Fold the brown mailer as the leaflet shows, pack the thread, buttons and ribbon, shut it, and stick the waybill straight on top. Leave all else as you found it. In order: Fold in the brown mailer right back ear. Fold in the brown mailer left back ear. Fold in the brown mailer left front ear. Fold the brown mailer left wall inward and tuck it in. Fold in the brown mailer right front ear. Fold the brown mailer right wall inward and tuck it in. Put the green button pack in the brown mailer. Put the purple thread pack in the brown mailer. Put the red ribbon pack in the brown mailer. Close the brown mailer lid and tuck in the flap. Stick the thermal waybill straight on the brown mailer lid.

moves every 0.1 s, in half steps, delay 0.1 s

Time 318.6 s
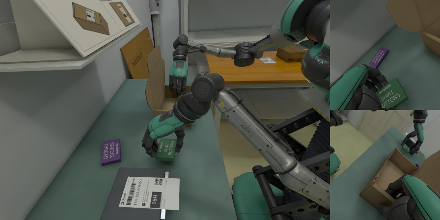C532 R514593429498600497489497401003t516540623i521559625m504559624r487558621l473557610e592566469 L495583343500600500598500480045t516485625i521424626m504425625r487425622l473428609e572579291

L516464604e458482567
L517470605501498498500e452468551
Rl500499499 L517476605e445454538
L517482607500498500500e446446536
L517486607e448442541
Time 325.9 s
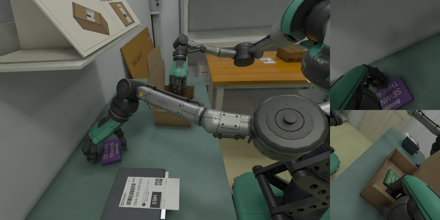C532 R514593429498600497489497401003t516540622i520559625m504559624r487558621l472558610e592566469 L450594348499600500597501524076t515499625i521408626m504407625r487407622l473408608e546549306

Lt500499500i500502500m500503500r500502500l499503501
Lt500497500i500504500m500505500r500505500l499506501
Li500504500l499504500
Lt500497500i500505500m500505500r500505500l499501499
Lt500497500i500505500m500505501r500505500l499498498
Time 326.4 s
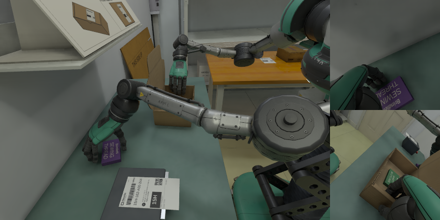C532 R514593429498600497489497401003t516540622i520559625m504559624r487558621l472558610e592566469 L450595348499600500597501524070t515496625i521412625m504410625r487413622l473417611e546549306

Li500505500m500505501r500505500
Lt500497500i500505500m500505500r500505500l500493498
Lt500497500i500505500r500505500
Lt500497500i500505500m500505500r500505500
Lt500497500i500505500m500505500r500505500
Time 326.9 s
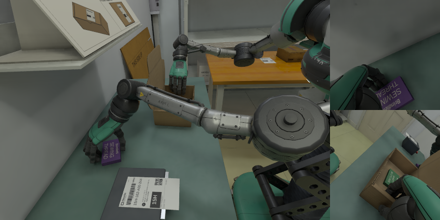C532 R514593429498600497489497401003t516540622i520559625m504559624r487558621l472558610e592566469 L450594348499600500597501524060t515493625i521419625m504416625r487421622l473409609e546549306

Lt500496500i500505500m500505500r500505500
Li500505500m500505500r500505500
Lt500501500i500505500m500505500r500501500
Li500505500m500505500
Li500505500m499505500r500499500
